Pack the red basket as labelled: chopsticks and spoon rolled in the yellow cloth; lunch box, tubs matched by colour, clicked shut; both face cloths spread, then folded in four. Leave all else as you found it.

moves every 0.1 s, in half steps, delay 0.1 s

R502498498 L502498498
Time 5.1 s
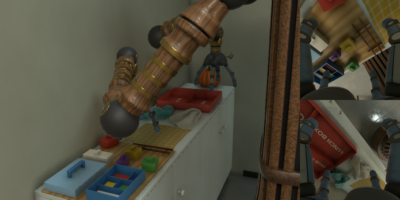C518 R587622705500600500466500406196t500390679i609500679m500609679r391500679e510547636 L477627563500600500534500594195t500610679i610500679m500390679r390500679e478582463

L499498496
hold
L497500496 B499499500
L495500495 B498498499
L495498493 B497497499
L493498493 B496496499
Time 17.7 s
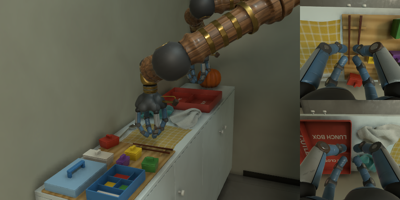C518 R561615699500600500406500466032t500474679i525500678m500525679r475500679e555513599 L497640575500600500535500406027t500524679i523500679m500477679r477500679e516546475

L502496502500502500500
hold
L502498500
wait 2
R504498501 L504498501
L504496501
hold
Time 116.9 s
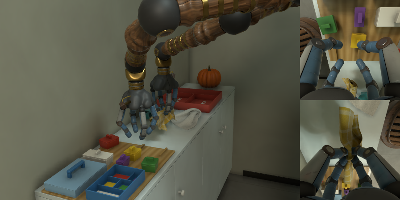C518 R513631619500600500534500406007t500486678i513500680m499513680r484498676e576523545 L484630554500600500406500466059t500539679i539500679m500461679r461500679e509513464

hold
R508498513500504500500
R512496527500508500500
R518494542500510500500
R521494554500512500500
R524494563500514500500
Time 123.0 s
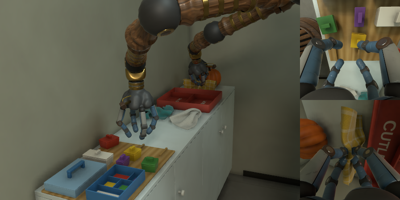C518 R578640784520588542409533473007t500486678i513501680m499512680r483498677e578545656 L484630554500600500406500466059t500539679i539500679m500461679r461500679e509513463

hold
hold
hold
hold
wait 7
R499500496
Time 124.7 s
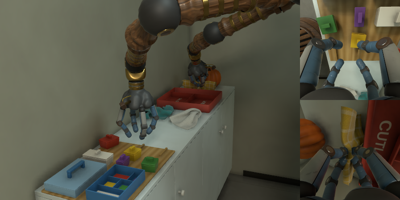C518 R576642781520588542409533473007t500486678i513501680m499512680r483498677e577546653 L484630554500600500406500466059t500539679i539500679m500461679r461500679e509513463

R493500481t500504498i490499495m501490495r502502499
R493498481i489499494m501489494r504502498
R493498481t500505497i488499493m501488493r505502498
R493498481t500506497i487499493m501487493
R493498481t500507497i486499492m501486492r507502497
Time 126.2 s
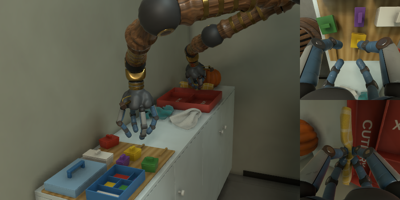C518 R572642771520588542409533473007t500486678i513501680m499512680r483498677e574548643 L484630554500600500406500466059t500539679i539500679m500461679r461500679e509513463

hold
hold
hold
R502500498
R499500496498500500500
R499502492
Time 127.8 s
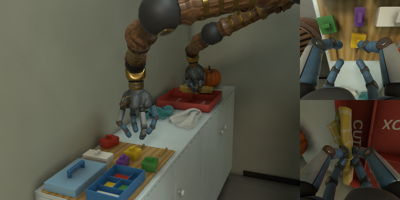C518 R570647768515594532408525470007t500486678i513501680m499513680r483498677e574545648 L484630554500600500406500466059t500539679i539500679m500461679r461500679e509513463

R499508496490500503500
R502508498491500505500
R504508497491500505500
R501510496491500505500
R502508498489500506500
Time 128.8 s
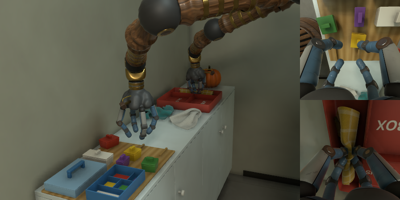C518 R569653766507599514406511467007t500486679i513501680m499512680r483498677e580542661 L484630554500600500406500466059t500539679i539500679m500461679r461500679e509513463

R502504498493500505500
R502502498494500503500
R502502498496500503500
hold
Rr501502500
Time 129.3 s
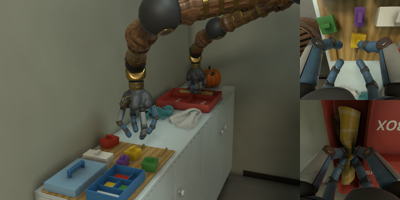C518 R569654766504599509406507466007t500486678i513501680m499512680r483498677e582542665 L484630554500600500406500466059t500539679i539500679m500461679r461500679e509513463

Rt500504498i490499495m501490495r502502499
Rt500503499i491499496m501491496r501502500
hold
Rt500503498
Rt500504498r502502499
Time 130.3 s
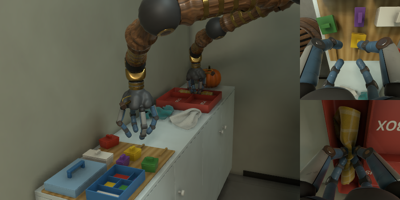C518 R569654766504600508406507466007t500486679i513501681m499512680r483498677e582541666 L484630554500600500406500466059t500539679i539500679m500461679r461500679e509513463

R502492502496500503500t500491500i509499498m501510498r494502501
R504492499496500503500t500491500i511500499m501511499r494502501
R504492499496500503500i511500500m501511500r494501501
R502494500494500503500i509501501m501509501r494499502
R502494500i508501501m501507501r494498502
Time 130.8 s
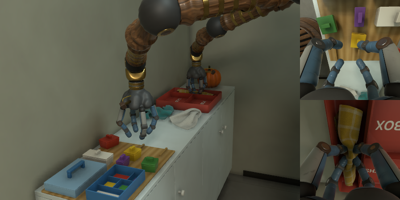C518 R569652766502600504406503466028t500476679i523500678m499523678r478502678e584540669 L484630554500600500406500466059t500539679i539500679m500461679r461500679e509513463

Rm501505501r494498502
Ri504501501r495497502
Ri503501502m502503502
Ri502501502r495497502
Rm502502502r495496502
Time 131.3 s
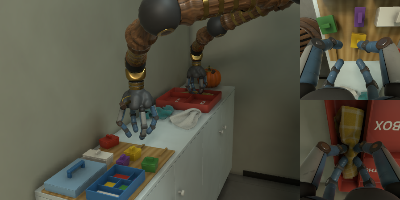C518 R569652766501600503406503465030t500476679i526500678m499525678r477502678e584539669 L484630554500600500406500466059t500539679i539500679m500461679r461500679e509513463

R502498498498500500500t500493500i509501501m502509501r487496502
R502494498t500489500i514501501m502515501r481496502
R504488499i515501501m502517501r479496502
R502482500498502500500i513501501m503515501r480495502
R502480498i509501501m503511501r485496502
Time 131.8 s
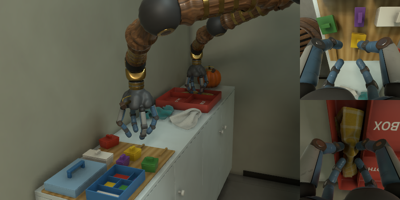C518 R569649766501600502406502465052t500465679i538499679m499537678r464501678e583538669 L484630554500600500406500466059t500539679i539500679m500461679r461500679e509513463

R502476500496500503500r489496502
R502474500i500501501m502504502
R504472497i494500500m499496501r498498501
R503470496498502500500i493500499m498492500r506501500
R503470496i494500499m498492499r510503499
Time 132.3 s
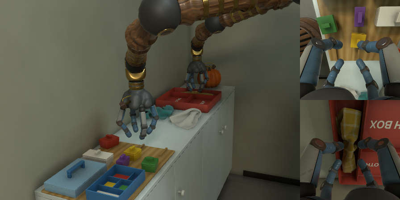C518 R569643766500600500406500466056t500465679i538500679m501540680r455497680e581534669 L484630554500600500406500466059t500539679i539500679m500461679r461500679e509513463

R503472494m499495499r510503499
R503474494
R503474496
R505472495
R505474493
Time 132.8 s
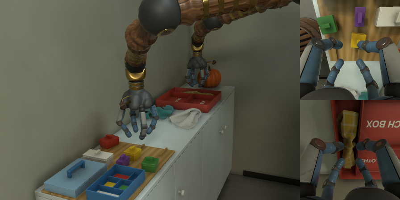C518 R570636765500600500406500466051t500465679i535500679m500535679r465500679e578530666 L484630554500600500406500466059t500539679i539500679m500461679r461500679e509513463

R505478493
R503482496
R504486497
R502490498
hold
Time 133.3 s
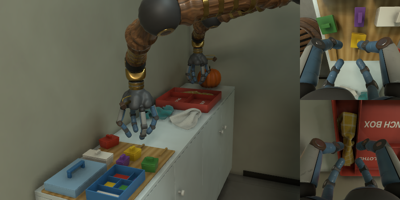C518 R570632764500600500406500466051t500465679i535500679m500535679r465500679e576528665 L484630554500600500406500466059t500539679i539500679m500461679r461500679e509513463

hold
hold
R511484491 L500500500500496500500t500495500i496500500m500505500r504500500
R520470483 L498500500500492500500
R529456472 L498502500500488500500t500495500i496500500m500505500r504500500
R539452463 L496504501500484500500t500495500i495500500m500505500r504500500
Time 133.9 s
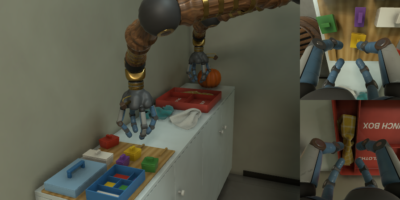C518 R573628762500600500406500466051t500465679i535500679m500535679r465500679e572524661 L484631554500600500408500462051t500535679i536500679m500465679r464500679e509514464

R548458451 L496504501500480500500m500504500r504500500
R557470442 L494504501500478500500i496500500r504500500
R562482437e478500454 L494506503500478502500t500496499i495500498m500506498r505500498
R566490437e482506458 L494506503500480502500t500499500i499500500m500501500r501500500
R566494435e485506462 L494504503500480500500t500501500r500500501e498508512
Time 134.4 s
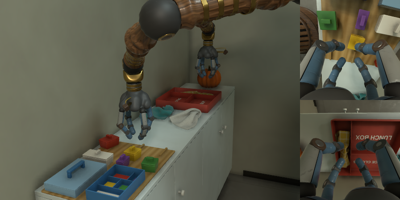C518 R587619747499600501406500466051t500465679i535500679m500535679r465500679e565521648 L482632555500600500417500445039t500529678i530500678m500471678r470500678e509517464

R564494435 L494502503500478500500i501500501m500498501
R564496435 L496504503500478500500
R566494437 L494506501500480500500r501500500
R564494437 L494506501500480500500
R564494435 L496506503500478502500
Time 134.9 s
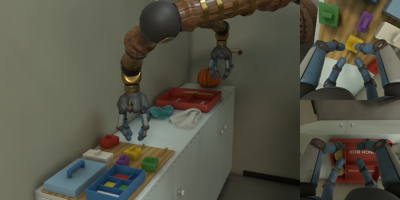C518 R604618730499600501406500466051t500465679i535500679m500535679r465500679e561520638 L480634555500600500429500429042t500531679i531500679m500470679r469500679e509519466

R564494437 L494506503500478502500
R564494437e497512476 L494508503500480500500e500510512
R564496437 L494510503500480500500e498512516
R565496439 L494512503500480502500e500514512
R557494444 L496516503500482502500e500518514
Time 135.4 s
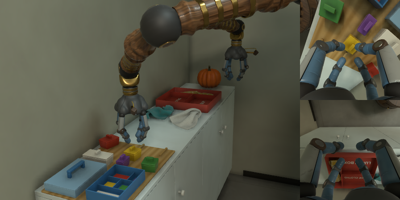C518 R621616712500600501406500466051t500465679i535500679m500535679r465500679e560522632 L478637556500600500445500417042t500531679i531500679m500470679r469500679e509522467

R548494453 L498520500500488500500
R536496465 L500520500500494500500
R525498477 L502518500
R515500488 L502510502
hold
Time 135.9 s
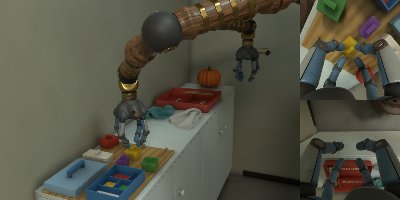C518 R631615702500600501406500466051t500465679i535500679m500535679r465500679e560524630 L477642556500600500452500412042t500531679i531500679m500470679r469500679e510526469

R502500500
hold
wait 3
R502502502
hold
hold
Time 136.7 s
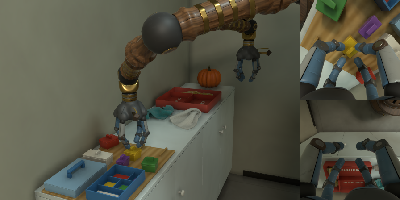C518 R631615702500600500406500466051t500465679i535500679m500535679r465500679e560524631 L477642557500600500452500413042t500531679i531500679m500470679r469500679e510526469

hold
L502504500
L502510500
L502512500
L502510500
L502510500
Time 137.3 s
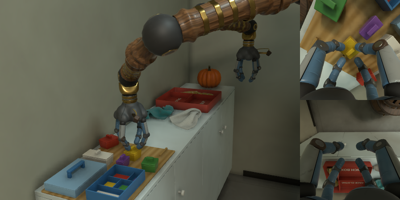C518 R631615702500600500406500466051t500465679i535500679m500535679r465500679e560524631 L477645557500600500452500413042t500531679i531500679m500470679r469500679e510527469

L502510500
L500506500
hold
hold
hold
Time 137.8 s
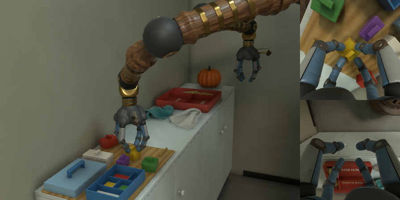C518 R631615702500600500406500466051t500465679i535500679m500535679r465500679e560524631 L477647557500600500452500413042t500531679i531500679m500470679r469500679e510529470

L504498499t500496500i495500500m500505500r505500500
hold
Lt500496500i495500500m500505500r506500500
Lt500496500i500500499m500500499r501500499
Lt500496498i492500496m500507496r508500496
Lt500492496i486500493m500514493r515500493
Lt500489493i480500490m500520490r520500489
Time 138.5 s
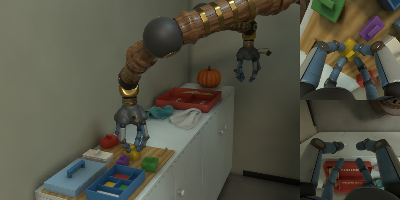C518 R631615702500600500406500466051t500465679i535500679m500535679r465500679e560524631 L477647557500600500452500413036t500527679i529500679m500472679r472500680e510529470

Lr520500490
Lt500488494
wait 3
Lt500489495i482500492m500518492r518500491
L502496500t500494497i489500495m500510495r511500495
L502494500t500500499i497499498m500501498r502500498
Lt500502500i500499499m500498499r499500499
Lm500498500r498499499
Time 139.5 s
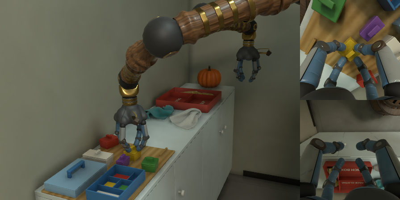C518 R631615702500600500406500466051t500465679i535500679m500535679r465500679e560524631 L477646556500600500452500413037t500528678i529500679m500472678r471500679e510528469

L502496500t500502501i501499500
Li501500500r499500500
hold
Lt500497500i498500500m500502500r502500500
Lt500494500i496500500m500505500r504500500
Lr504500500
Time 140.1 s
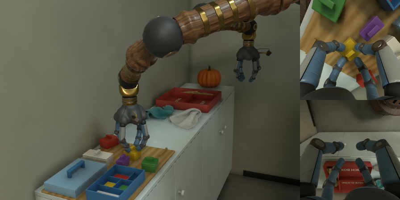C518 R631615702500600500406500466051t500465679i535500679m500535679r465500679e560524631 L477646556500600500452500413038t500528679i529500679m500471679r471500679e510528469

Lt500494500i495500500m500505500r504500500
Lt500495500i496500500m500505500r504500500
Lt500494500i495500500m500505500r504500500
Lt500500499i495500500m500505500r505500500
Lt500501499i495500500m500500499r505500500
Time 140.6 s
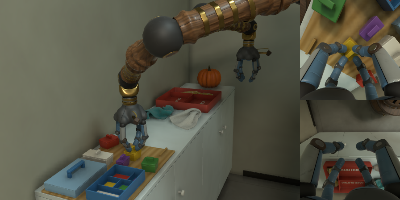C518 R631615702500600500406500466051t500465679i535500679m500535679r465500679e560524631 L477646556500600500452500413025t500521680i522500679m500477680r477500679e510528469

Li495500500r505500500
Li495500500r505500500
Li495500500r505500500
Li495500500r505500500
Li494500500r505500500
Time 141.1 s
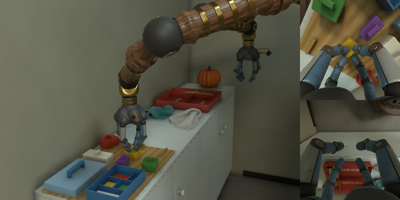C518 R631615702500600500406500466051t500465679i535500679m500535679r465500679e560524631 L477646556500600500452500413027t500523679i515500679m500477679r484500679e510528469

Li499500499r506500499
Lt500496498i495500497m500504498r505500497
Lt500492496i488500493m500510495r511500493
Lt500491496i485500492m500512494r512500492
hold
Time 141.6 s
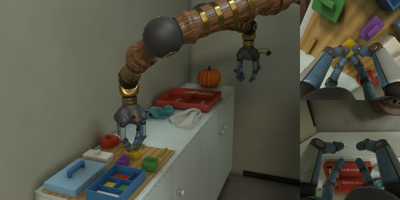C518 R631615702500600500406500466051t500465679i535500679m500535679r465500679e560524631 L477646556500600500452500413023t500521678i513499679m500478678r487500679e510528469

Lr512500493
Li487501492
hold
hold
L502486502
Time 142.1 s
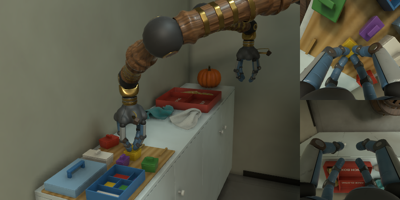C518 R631615702500600500406500466051t500465679i535500679m500535679r465500679e560524631 L477646556500600500452500413023t500521678i513499679m500478678r487500679e510528469

L502472500e494484503
L502456500500498500500e494474497
L502446498e495472493
L499442492t500492495i485501491m501512494r514500491e496470488
L495442480500498500500t500490495i483501490m501514493r516500490e498468482
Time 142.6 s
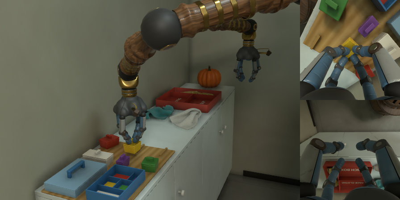C518 R631615702500600500406500466051t500465679i535500679m500535679r465500679e560524631 L477635556500600500452500412023t500521678i513499679m500478678r487500678e509521466

L491458463t500489494i482501489m501515492r517500489e503476473
L487476449e509486464
L484490440500498498500e513494462
L484496438r517501490e513496464
L484500440500498500500e514500466
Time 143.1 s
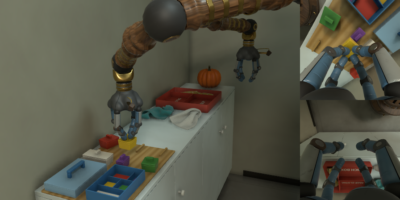C518 R631615702500600500406500466051t500465679i535500679m500535679r465500679e560524631 L472629542500600500454500411022t500521678i513500679m500479678r487500678e512516455

L484498440e515498464
L484496440500498500500e514496468
L484496440e514496470
L486498439498498500500e514498472
L484498440e514496472
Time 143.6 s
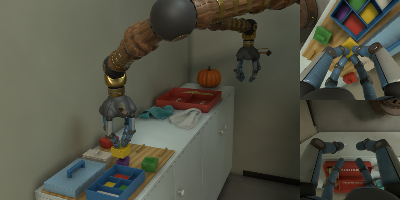C518 R631615702500600500406500466051t500465679i535500679m500535679r465500679e560524631 L467629525500600500455500411022t500521678i513500679m500479677r487500678e517515444

L484498440500498502500e514496472
L484498440
L484496440500498500500
L484498442
L487502449498498500500
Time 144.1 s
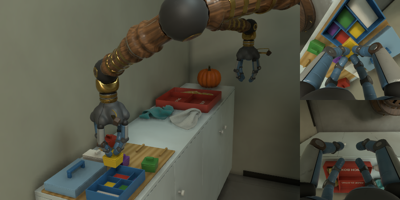C518 R631615702500600500406500466051t500465679i535500679m500535679r465500679e560524631 L462629509500600500457500410022t500521678i513500679m500479677r487500678e522514435

L491508459e509506491
L494512472e504506497
L498512484e500508502
L499506494e499508504
Le497504506
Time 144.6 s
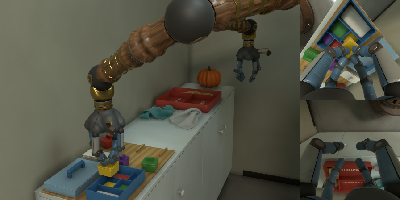C518 R631615702500600500406500466051t500465679i535500679m500535679r465500679e560524631 L460632502500600500457500410022t500521678i513500679m500479677r487500678e524515433

hold
L504498501
hold
hold
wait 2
L504494501i481501488
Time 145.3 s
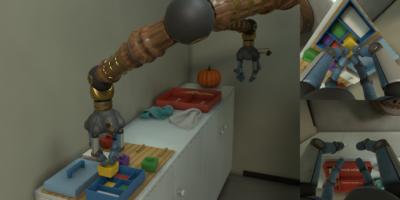C518 R631615702500600500406500466051t500465679i535500679m500535679r465500679e560524631 L460632502500600500457499410022t500521678i513500679m500479677r487500678e524515433

hold
L502496502
hold
L502498502
L502500500
L502504500502498500500
L502506500
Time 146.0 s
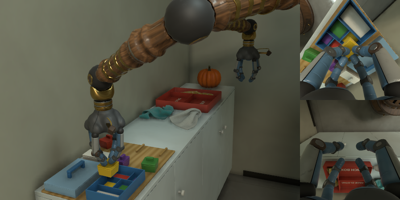C518 R631615702500600500406500466051t500465679i535500679m500535679r465500679e560524631 L460633502500600500457500410022t500521678i513500679m500479677r487500678e524516433

L502506500
L502506500
L502506500
L504506499
L504508501
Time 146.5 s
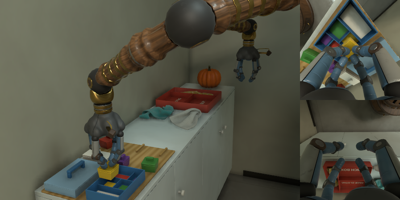C518 R631615702500600500406500466051t500465679i535500679m500535679r465500679e560524631 L460635502500600500458500409022t500521678i513500679m500479677r487500678e524518433

L502508502
L502508502
L502508502
L502508502e493504511
L502506500
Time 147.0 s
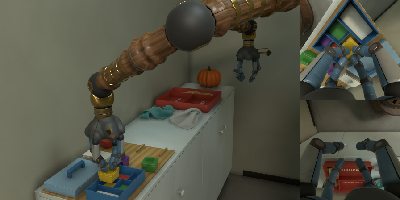C518 R631615702500600500406500466051t500465679i535500679m500535679r465500679e560524631 L460638502500600500458501409022t500521678i513500679m500479677r487500678e524519434

L502506500
L504508499
L504508499
L502508500
L502508502
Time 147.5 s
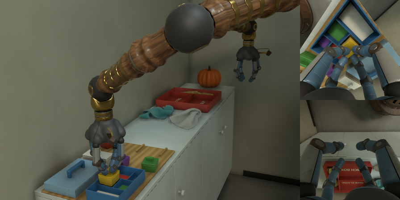C518 R631615702500600500406500466051t500465679i535500679m500535679r465500679e560524631 L460641502500600500458501409022t500521678i513500679m500479677r487500678e524521435

L502508502
L502506502
L502506500
L504506499
L504506501
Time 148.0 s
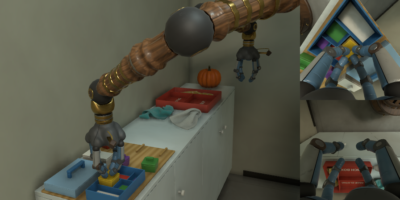C518 R631615702500600500406500466051t500465679i535500679m500535679r465500679e560524631 L460644502500600500458500409022t500521678i513500679m500479677r487500678e524523436

L502504502
L502502502
L502500500
hold
hold
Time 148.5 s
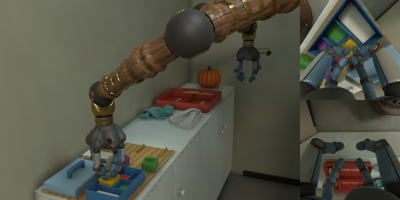C518 R631615702500600500406500466051t500465679i535500679m500535679r465500679e560524631 L460645502500600500458500409023t500521678i513500679m500478678r487500678e524524436

Lt500492496i486501492m501511495r513501493
L502498500t500497499i495500498m500504499r504500498
L502496500t500501500i501500500m500499500r499500500
L502494500t500501500i501500500r499500500
Lt500502499i502500499m500498499r499500499
L502494502t500502499i502500499m500498499r498500499
L504494501t500506500i507500500m500494500r493500500
Lt500509501i515500500m500491501r485500500
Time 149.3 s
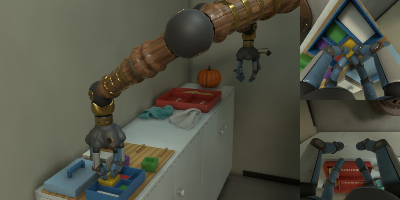C518 R631615702500600500406500466051t500465679i535500679m500535679r465500679e560524631 L460644502500600500458500409029t500524678i516499678m500476677r484500678e524523436

Lt500506501
Lm500497501r491500501
L502496502i504501501m500501501
L502486502
L502474502t500499500m500501500r499500500
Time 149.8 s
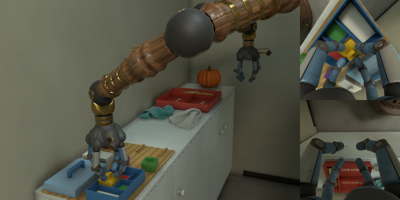C518 R631615702500600500406500466051t500465679i535500679m500535679r465500679e560524631 L460644502500600500458500409043t500531679i530500679m500469679r470500679e524523435

L506466511e491478505
L510464527
L512476545
L515490556
L516498562
